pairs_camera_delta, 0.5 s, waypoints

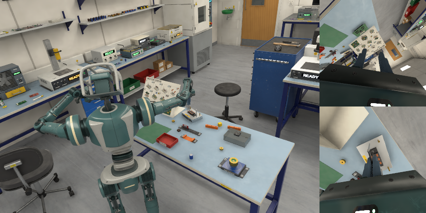R 252 -27 1966, 12 86 49, 94 -25 22, 3. L -481 -80 1751, 55 8 83, -34 -89 31, 36. Base. Camera 1883, -12 -86 -50

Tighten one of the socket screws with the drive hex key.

R: position x=+0 y=-3 z=-1 rotation rx=+1.0 ry=+8.4 rz=+4.9 grip=-3 | L: position x=+0 y=+0 z=+0 | base forward=+0 left=+0 turn_left=+0.0
